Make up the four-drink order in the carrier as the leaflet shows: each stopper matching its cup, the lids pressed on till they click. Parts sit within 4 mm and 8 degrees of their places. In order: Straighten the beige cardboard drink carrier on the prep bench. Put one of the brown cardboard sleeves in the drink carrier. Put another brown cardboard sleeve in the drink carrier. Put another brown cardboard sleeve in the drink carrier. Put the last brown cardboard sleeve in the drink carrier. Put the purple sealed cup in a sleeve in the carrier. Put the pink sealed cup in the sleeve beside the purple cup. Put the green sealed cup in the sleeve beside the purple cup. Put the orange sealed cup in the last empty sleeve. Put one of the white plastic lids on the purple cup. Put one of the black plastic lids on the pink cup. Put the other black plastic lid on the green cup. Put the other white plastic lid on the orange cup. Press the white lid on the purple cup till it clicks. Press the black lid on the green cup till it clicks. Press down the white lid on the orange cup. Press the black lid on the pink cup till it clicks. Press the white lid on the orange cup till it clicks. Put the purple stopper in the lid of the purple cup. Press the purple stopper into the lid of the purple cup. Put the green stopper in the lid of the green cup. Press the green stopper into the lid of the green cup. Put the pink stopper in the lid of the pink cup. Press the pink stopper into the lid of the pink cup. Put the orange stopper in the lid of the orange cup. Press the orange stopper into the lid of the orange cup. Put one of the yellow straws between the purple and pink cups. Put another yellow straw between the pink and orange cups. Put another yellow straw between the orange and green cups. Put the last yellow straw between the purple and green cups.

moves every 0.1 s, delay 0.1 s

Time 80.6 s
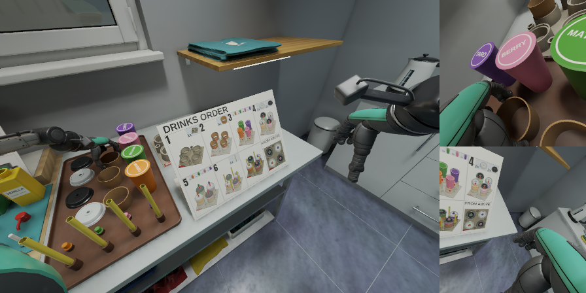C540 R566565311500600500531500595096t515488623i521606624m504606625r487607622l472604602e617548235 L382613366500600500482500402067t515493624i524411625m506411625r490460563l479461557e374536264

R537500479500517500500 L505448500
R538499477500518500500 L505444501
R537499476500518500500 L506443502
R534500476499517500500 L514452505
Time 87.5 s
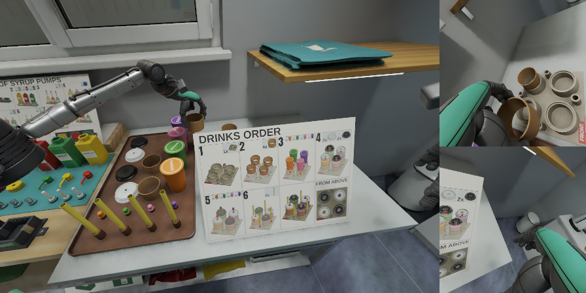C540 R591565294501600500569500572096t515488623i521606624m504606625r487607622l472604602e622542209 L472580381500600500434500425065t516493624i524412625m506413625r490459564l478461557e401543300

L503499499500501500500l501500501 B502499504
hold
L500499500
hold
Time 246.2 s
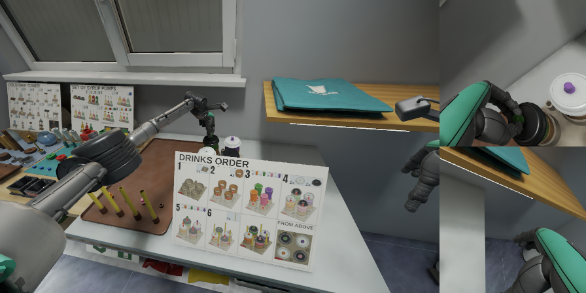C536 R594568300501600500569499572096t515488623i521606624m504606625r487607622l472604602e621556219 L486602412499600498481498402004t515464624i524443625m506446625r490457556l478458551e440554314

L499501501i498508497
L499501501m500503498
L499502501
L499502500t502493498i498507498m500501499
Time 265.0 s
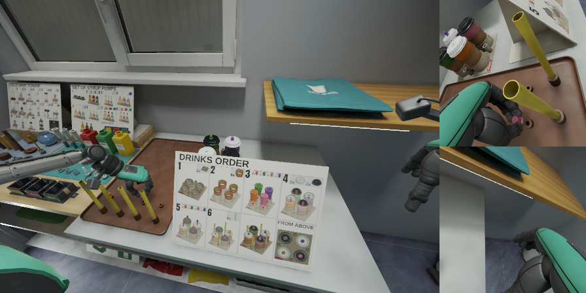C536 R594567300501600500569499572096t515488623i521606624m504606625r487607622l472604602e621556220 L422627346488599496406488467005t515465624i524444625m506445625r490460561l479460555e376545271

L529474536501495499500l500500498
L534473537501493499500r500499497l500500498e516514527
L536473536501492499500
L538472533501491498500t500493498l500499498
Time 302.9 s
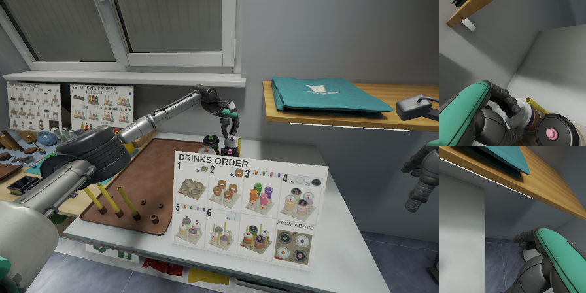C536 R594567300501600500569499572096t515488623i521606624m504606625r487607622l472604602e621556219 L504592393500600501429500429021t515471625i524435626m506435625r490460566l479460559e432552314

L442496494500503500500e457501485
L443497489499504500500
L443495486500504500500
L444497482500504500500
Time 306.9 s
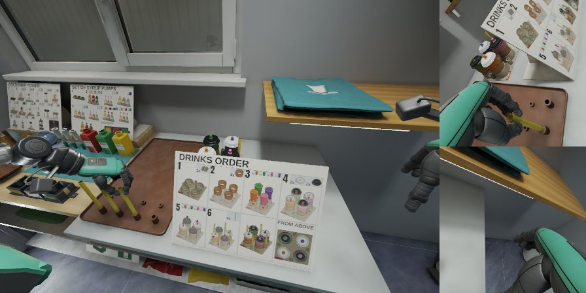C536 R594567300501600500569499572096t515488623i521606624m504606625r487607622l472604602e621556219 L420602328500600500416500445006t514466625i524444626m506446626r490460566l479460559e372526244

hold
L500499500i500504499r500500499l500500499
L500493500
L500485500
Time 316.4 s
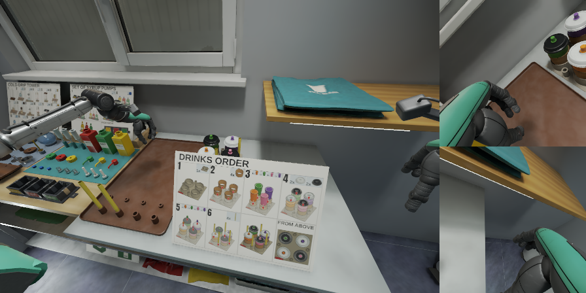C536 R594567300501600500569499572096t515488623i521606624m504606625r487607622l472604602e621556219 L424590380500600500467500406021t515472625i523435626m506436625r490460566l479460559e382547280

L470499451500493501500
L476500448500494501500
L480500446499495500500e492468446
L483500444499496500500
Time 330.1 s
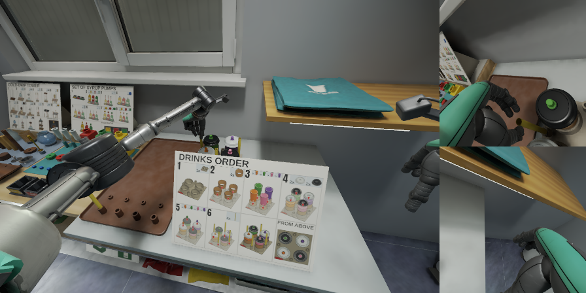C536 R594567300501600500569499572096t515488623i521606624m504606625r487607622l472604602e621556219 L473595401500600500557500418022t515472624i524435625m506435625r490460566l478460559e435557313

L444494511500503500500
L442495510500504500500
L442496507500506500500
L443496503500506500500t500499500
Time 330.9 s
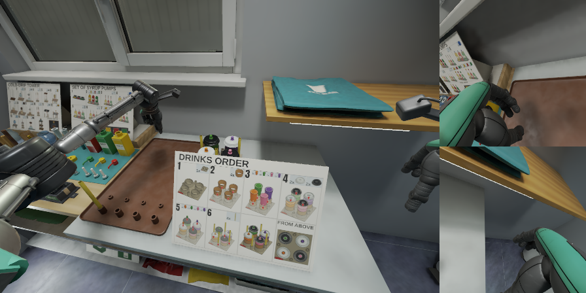C536 R594567300501600500569499572096t515488623i521606624m504606625r487607622l472604602e621556219 L427591406500600500543500410020t515471624i524436625m506435625r490460566l478460559e409554305

L447495477500511500500
L451496471500512500500
L456496464501512500500
L461496459501512500500
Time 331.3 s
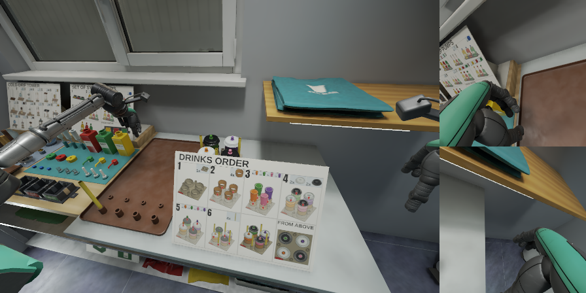C536 R594567300501600500569499572096t515488623i521606624m504606625r487607622l472604602e621556219 L406590396499600500528500404020t515471624i524436625m506435625r490460566l478460559e392552293

L467497454500511500500
L472498451499510500500
L478499449499509500500
L482499447500508500500e484461446
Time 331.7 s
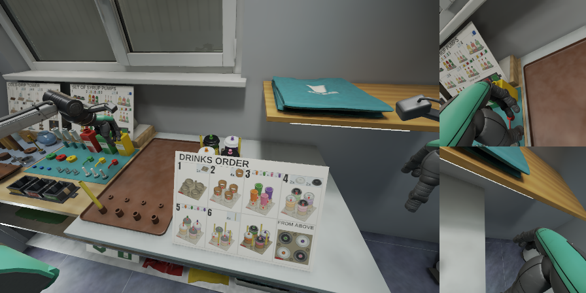C536 R594567300501600500569499572096t515488623i521606624m504606625r487607622l472604602e621556219 L393589377499600500513501401020t515471624i524436625m506435625r490460566l478460559e377542273

L486500445500507499500e490464445
L488500443499506499500e496467447
L491501443499505500500
L494503444499504500500
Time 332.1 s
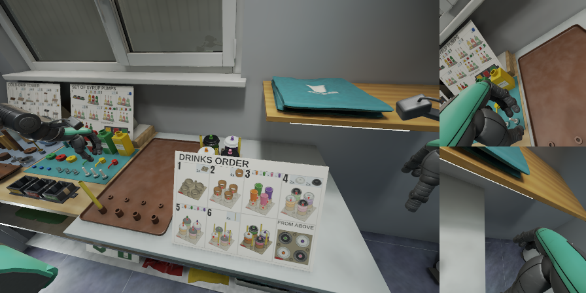C536 R594567300501600500569499572096t515488623i521606624m504606625r487607622l472604602e621556219 L387589354499600501504501400020t515471624i524436625m506435625r490460566l478460559e372527250

L497506450
L499508461
L499507478
hold
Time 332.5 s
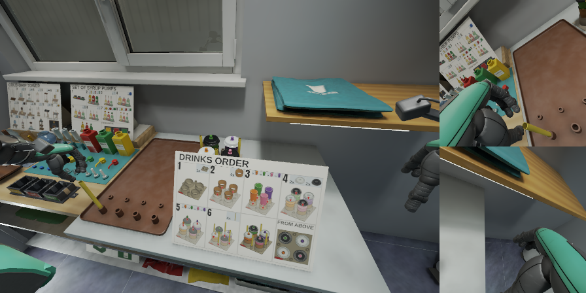C536 R594567300501600500569499572096t515488623i521606624m504606625r487607622l472604602e621556220 L385591336500600501501501400020t515471624i524436625m506435625r490460566l478460559e375518233

L500501500
hold
L501502500
L501514501
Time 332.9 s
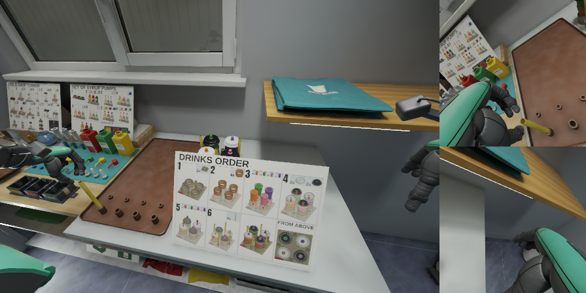C536 R594567300501600500569499572096t515488623i521606624m504606625r487607622l472604602e621556219 L385592335500600500501500400020t515471624i524436625m506435625r490460566l478460559e375517231

L501525501
L500526501
L499519501
L500510500
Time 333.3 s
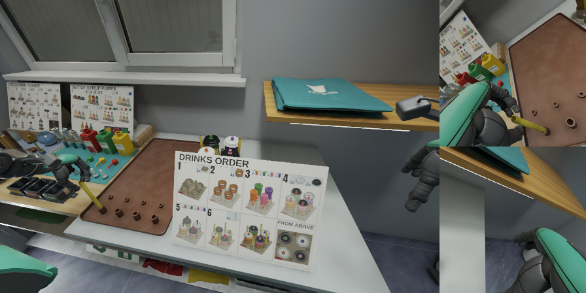C536 R594567300501600500569499572096t515488623i521606624m504606625r487607622l472604602e621556219 L385600335500600500501500400020t515471624i524436625m506435625r490460566l478460559e374518234

hold
hold
L500499500
Lt500498500i500502500m500503500
Lt500496500i500504500m500505500
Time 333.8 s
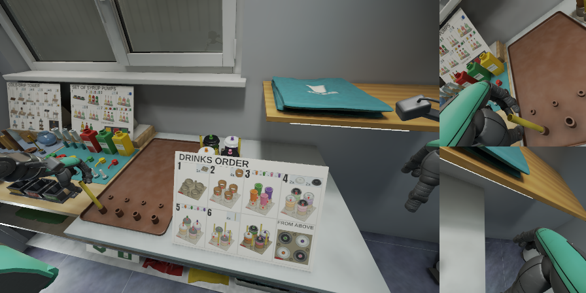C536 R594567300501600500569499572096t515488623i521606624m504606625r487607622l472604602e621556219 L386602335500600500501500400020t515471624i524436625m506435625r490460566l478460559e374518235

Lm500505500
Lt500496500i500504500m500505500
Lt500497500i500504500m500505500
Lt500497500i500504500m500505500
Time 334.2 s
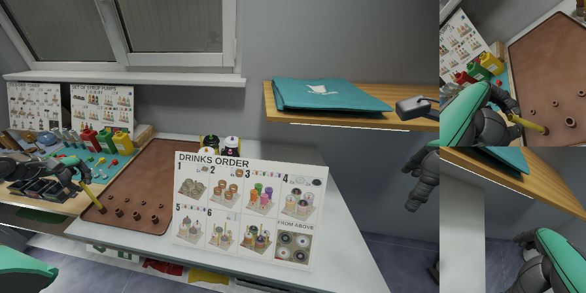C536 R594567300501600500569499572096t515488623i521606624m504606625r487607622l472604602e621556219 L386602335500600500501500400010t515466624i524440625m506442625r490460566l478460559e374518235

Lt500497500i500504500m500505500
Lt500501500i500505500m500501500
Lt500499500i500500499
Li500499499m500500499
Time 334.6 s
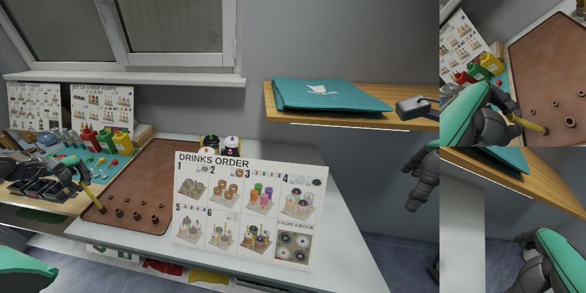C536 R594567300501600500569499572096t515488623i521606624m504606625r487607622l472604602e621556219 L386602335500600500501500400007t515466625i524445626m507445626r490460566l478460559e374518235

L500499500i500498500m500501499r500500499l501500499
L500492500
L500485500
L500477500
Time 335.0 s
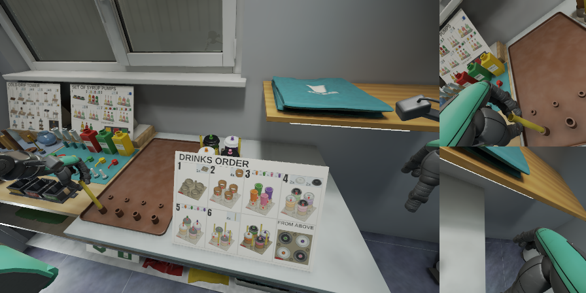C536 R594567300501600500569499572096t515488623i521606624m504606625r487607622l472604602e621556219 L386600335500600500501500400007t515465625i524442625m507445625r490460565l479460558e374518235

L501472499
L501467499
L501468500
L500479500
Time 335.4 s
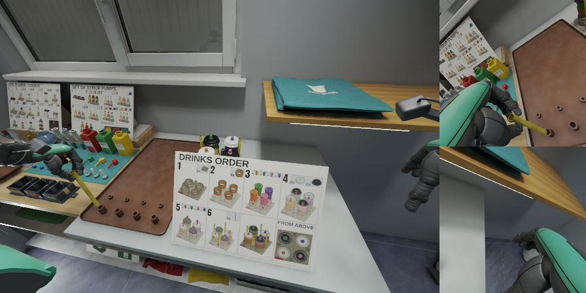C536 R594567300501600500569499572096t515488623i521606624m504606625r487607622l472604602e621556219 L386589335500600500501500400007t515465625i524442626m507445625r490460565l479460558e375516231

hold
hold
hold
hold
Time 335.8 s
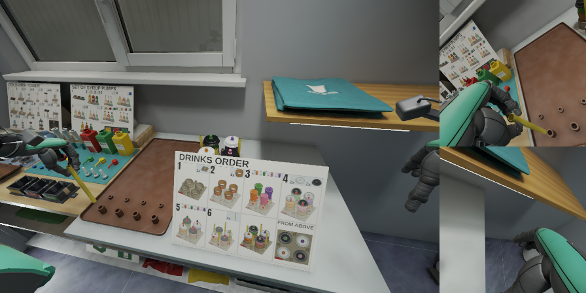C536 R594567300501600500569499572096t515488623i521606624m504606625r487607622l472604602e621556219 L386585335500600500502500400007t515465625i524442626m507445625r490460565l479460558e376516230

B500500498
B500500487
B500500470
B500500454
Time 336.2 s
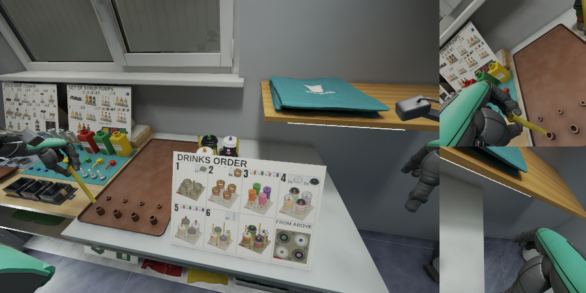C536 R594567300501600500569499572096t515488623i521606624m504606625r487607622l472604602e621556221 L386585335500600500502500400007t515465625i524442626m507445625r490460565l479460558e376516229

B500500447
B500500451
B500500466
hold
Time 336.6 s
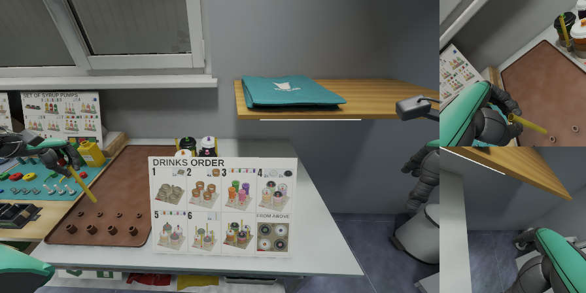C536 R594568300501600500569499572096t515488623i521606624m504606625r487607622l472604602e621556221 L386585335500600500501500400007t515465625i524442626m507445625r490460565l479460558e375516228

hold
hold
hold
hold
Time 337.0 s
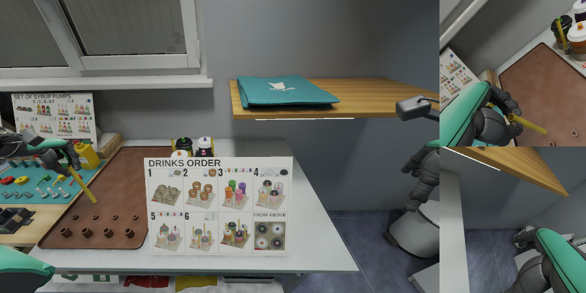C536 R594567300501600500569499572096t515488623i521606624m504606625r487607622l472604602e621556219 L386585335500600500502500400007t515465625i524442626m507445625r490460565l479460558e376516230

L499497515
L496494531
L495492545
L496491551500501500500
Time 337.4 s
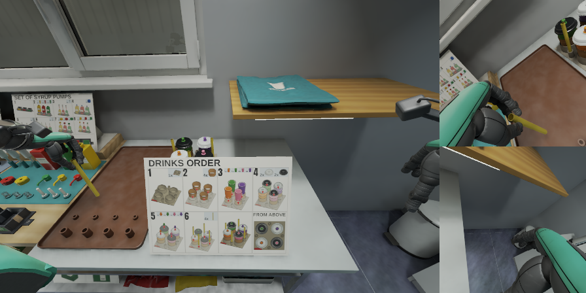C536 R594567300501600500569499572096t515488623i521606624m504606625r487607622l472604602e621556220 L384584343500600500501500400007t515465625i524442626m507445625r490460565l479460558e374518236

L498490554
L500489553501502500500
L503489553501502500500
L506489553501502500500
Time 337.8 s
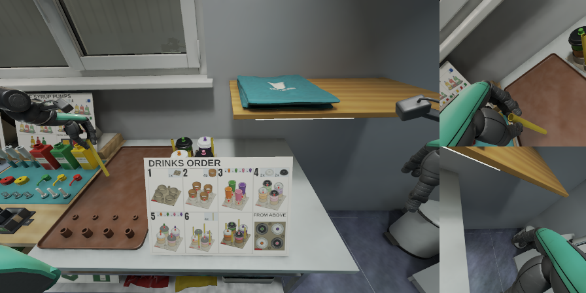C536 R594567300501600500569499572096t515488623i521606624m504606625r487607622l472604602e621556219 L384580365500600500499500400007t515465625i524442626m507445625r490460565l479460558e373528255

L509490553500503500500
L512490552500503500500
L518490550500503500500
L524488548501504500500e539511554
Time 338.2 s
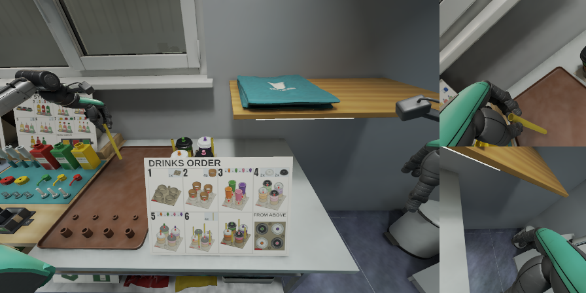C536 R594567300501600500569499572096t515488623i521606624m504606625r487607622l472604602e621556219 L389575386501600499495499400007t515465625i524442626m507445625r490460565l479460558e380545278

L530488545501504501500
L534487542501504501500
L540488537501505501500
L544488533501505501500
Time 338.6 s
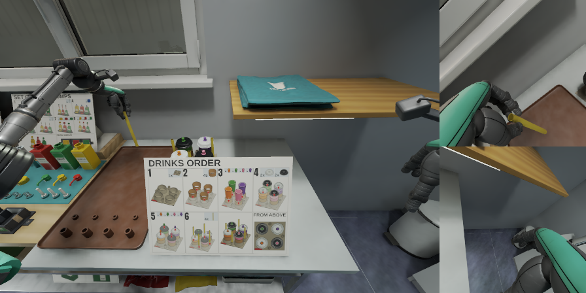C536 R594567300501600500569499572096t515488623i521606624m504606625r487607622l472604602e621556219 L401571404501600499489499401007t515465625i524442626m507445625r490460565l479460558e398547299

L547489528501504501500
L549490523501504501500
L551491518500503501500
L553491514500503501500
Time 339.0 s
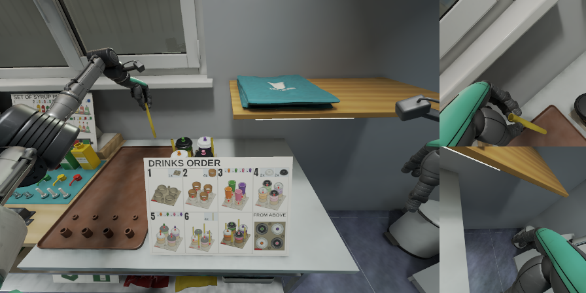C536 R594567300501600500569499572096t515488623i521606624m504606625r487607622l472604602e621556219 L421566415500600500483500402007t515465625i524442626m507445625r490460565l479460558e416540310

L554491510500503500500
L554493507
L554495503501502500500
L553498501
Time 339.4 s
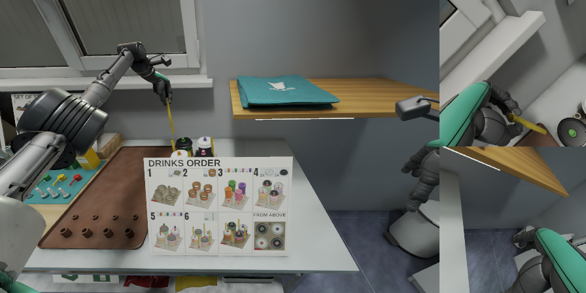C536 R594567300501600500569499572096t515488623i521606624m504606625r487607622l472604602e621556219 L443563419500600500480500402007t515465625i524442626m507445625r490460565l479460558e430535314

L548510499500501500500
L542524498
L529539498
L517548499e495526499
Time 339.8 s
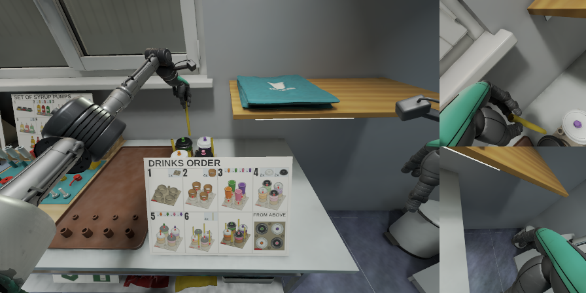C536 R594568300501600500569499572096t515488623i521606624m504606625r487607622l472604602e621556219 L462569418500600500478500402007t515465625i524442626m507445625r490460565l479460558e436539315

L508547500
L506539499
L504522499
L501508499
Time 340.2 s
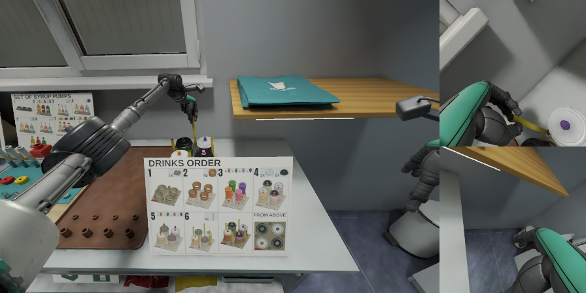C536 R594567300501600500569499572096t515488623i521606624m504606625r487607622l472604602e621556219 L466587417500600500478500403007t515465625i524442626m507445625r490460565l479460558e435549314

hold
hold
hold
hold
L500502500500506500500
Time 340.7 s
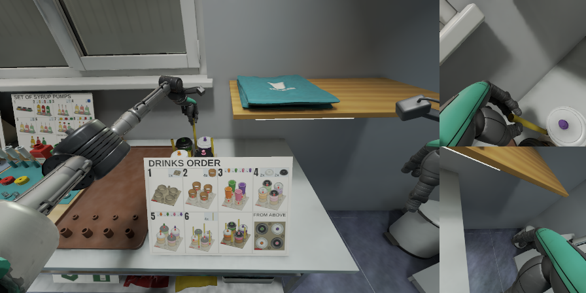C536 R594567300501600500569499572096t515488623i521606624m504606625r487607622l472604602e621556219 L466588417500600500478500402007t515465625i524442626m507445625r490460565l479460558e435550314

L501505500500512500500
L502507499500514500500
L502507499501513500500
L501505499501508500500
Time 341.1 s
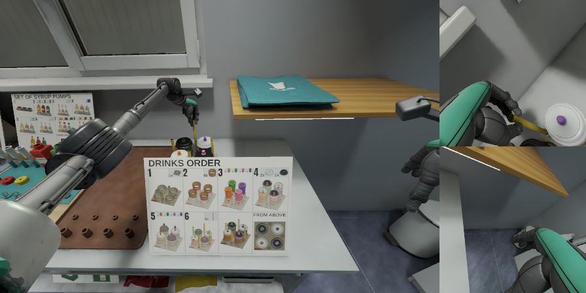C536 R594567300501600500569499572096t515488623i521606624m504606625r487607622l472604602e621556219 L466590417500600500466500406007t515465625i524442626m507445625r490460565l479460558e436550314

L500502500500503500500
hold
hold
L500500499
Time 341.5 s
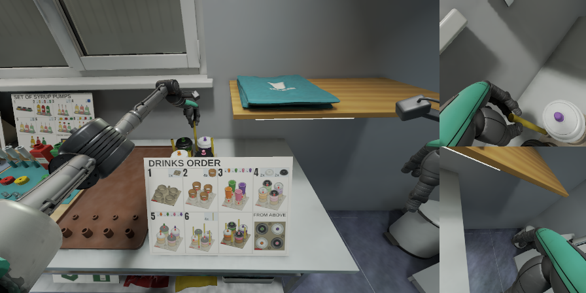C536 R594567300501600500569499572096t515488623i521606624m504606625r487607622l472604602e621556219 L467591417500600500459500409007t515465625i524442626m507445625r490460565l479460558e437550315

L499501499
L499502499
L499502499
L500503500
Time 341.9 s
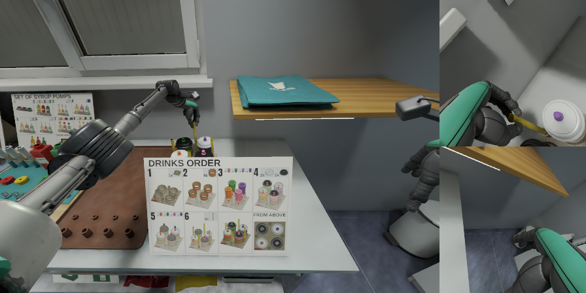C536 R594567300501600500569499572096t515488623i521606624m504606625r487607622l472604602e621556219 L467591417500600500459500409007t515465625i524442626m507445625r490460565l479460558e436550314

L500503500
L501503500
L500503500
L500503500
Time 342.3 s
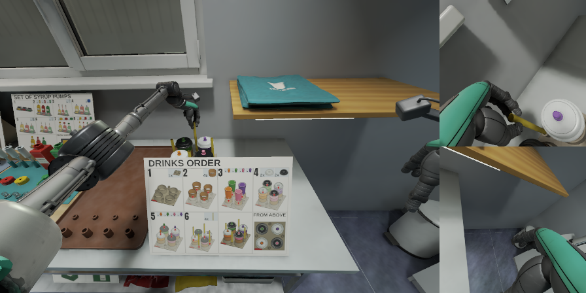C536 R594567300501600500569499572096t515488623i521606624m504606625r487607622l472604602e621556219 L467593417500600500459500409007t515465625i524442626m507445625r490460565l479460558e436551314

hold
hold
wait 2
L498506499
L497513499
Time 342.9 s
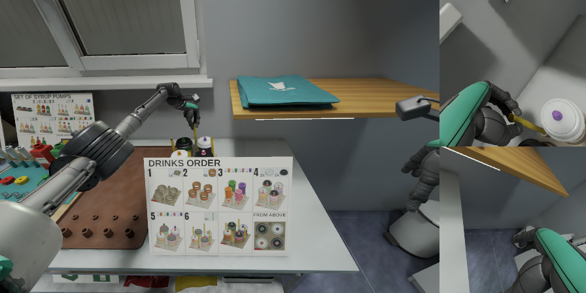C536 R594567300501600500569499572096t515488623i521606624m504606625r487607622l472604602e621556219 L467594417500600500459500409007t515465625i524442626m507445625r490460565l479460558e437551314

L497518499
L499517500
L499511500
L500504500
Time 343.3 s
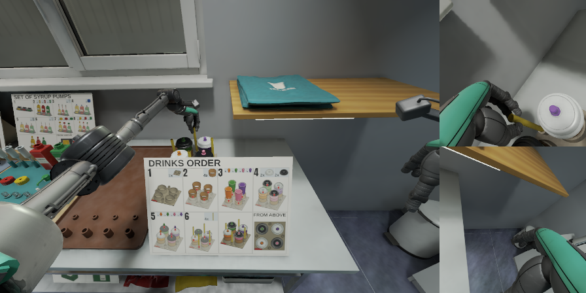C536 R594567300501600500569499572096t515488623i521606624m504606625r487607622l472604602e621556219 L466600417500600500459500409007t515465625i524442626m507445625r490460565l479460558e436554314

Lm500500501
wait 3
Lm500501499
hold
Lm500500499
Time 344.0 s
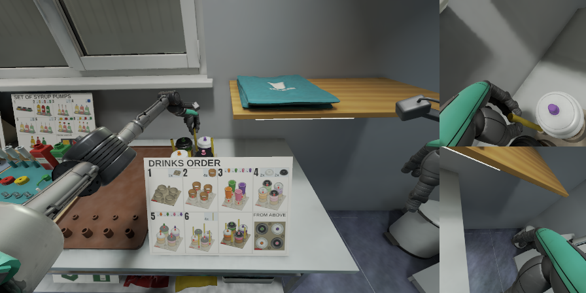C536 R594567300501600500569499572096t515488623i521606624m504606625r487607622l472604602e621556219 L466601417500600500459500409006t515465625i524442626m507445625r490460565l479460558e437554314

hold
hold
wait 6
Lt499500500
Lt500501500i500499500m500499500
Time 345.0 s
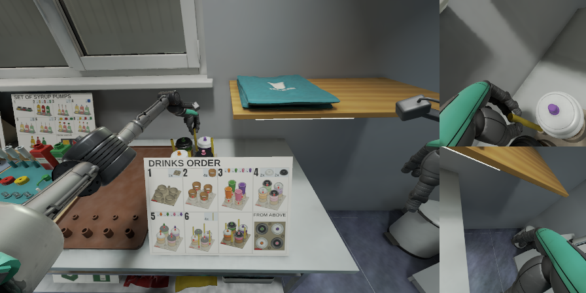C536 R594567300501600500569499572096t515488623i521606624m504606625r487607622l472604602e621556219 L466601417500600500459500409007t515465625i524442626m507445625r490460565l479460558e437554314

Lt500502500i500498500m500498500
Lt500503500i500497500m500497500
Lt500505500i500495500m500493500
Lt500506500i500493500m500491500r500500501l500500501
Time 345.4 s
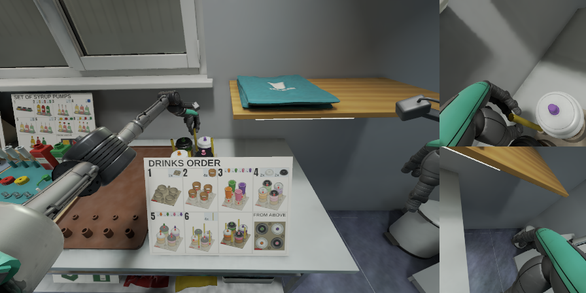C536 R594567300501600500569499572096t515488623i521606624m504606625r487607622l472604602e621556219 L466601417500600500459500409011t515468625i524440626m507443625r490460565l479460558e437554314

hold
hold
hold
L500493500
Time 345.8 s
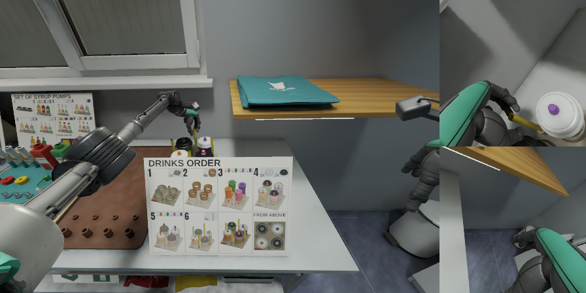C536 R594567300501600500569499572096t515488623i521606624m504606625r487607622l472604602e621556219 L466601417500600500459500409024t515473625i524434626m507434625r490460566l479460559e437554314

L500480500
L496471497
L490470491500501500500
L480476483500502500500
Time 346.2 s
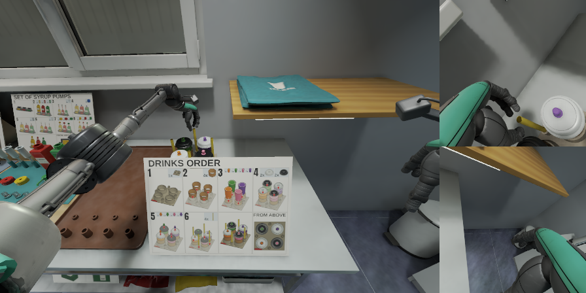C536 R594568300501600500569499572096t515488623i521606624m504606625r487607622l472604602e621556219 L465593416500600500459500409024t515473625i524434626m507434625r490460566l479460559e435553314

L470483474500504500500e449509484
L462489467500505499500
L459491463500505499500
L459490463500505500500
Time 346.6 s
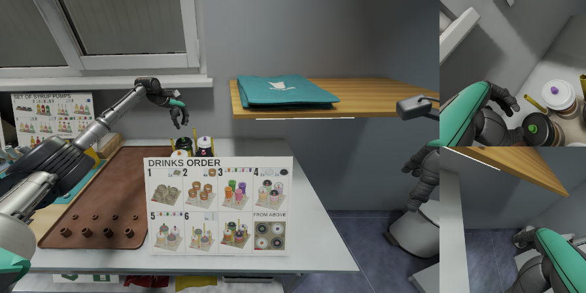C536 R594567300501600500569499572096t515488623i521606624m504606625r487607622l472604602e621556219 L453587405500600501454501411024t515473625i524434626m507434625r490460566l479460559e416556308

L460490463499505500500
L461491464499505500500
L460491464499505500500
L460491464500505500500
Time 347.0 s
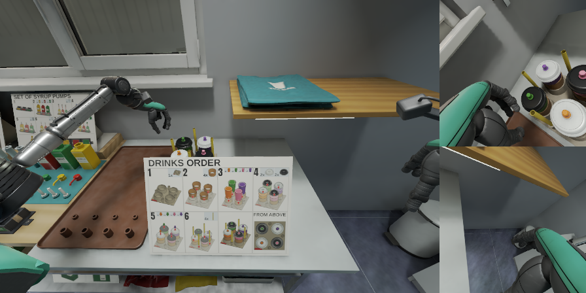C536 R594567300501600500569499572096t515488623i521606624m504606625r487607622l472604602e621556219 L437583391500600501448500415024t515473625i524434626m507434625r490460566l479460559e397556296

L460490463500506500500
L463491465500505500500
L467492470499504499500
L477495479499503499500
